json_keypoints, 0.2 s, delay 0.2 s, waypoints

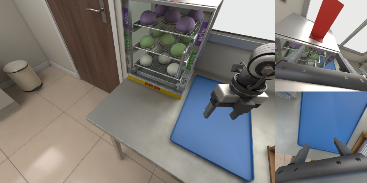R 360 -260 134, 0 0 -100, 0 -100 0, 79. L 530 -28 444, 70 -63 -34, -58 -78 24, 99. Base. Head 3 47. Camera 119 4 490, 68 4 -73, 5 -100 0
{"right": {"points": [359.8, -259.4, 253.5, 360.1, -210.4, 133.4, 360.5, -309.0, 133.7]}, "left": {"points": [446.2, 47.6, 483.9, 495.7, -74.0, 457.5, 565.0, 18.4, 429.5]}, "base": [0.0, 0.0, 0.000], "head": [0.054, 0.820]}

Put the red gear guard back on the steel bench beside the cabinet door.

{"right": {"points": [360.0, -258.7, 253.2, 360.4, -210.0, 132.9, 360.6, -308.7, 133.4]}, "left": {"points": [491.5, 19.9, 565.9, 544.1, -97.6, 526.6, 617.2, -0.1, 522.2]}, "base": [-0.5, 0.1, 0.000], "head": [0.041, 0.820]}
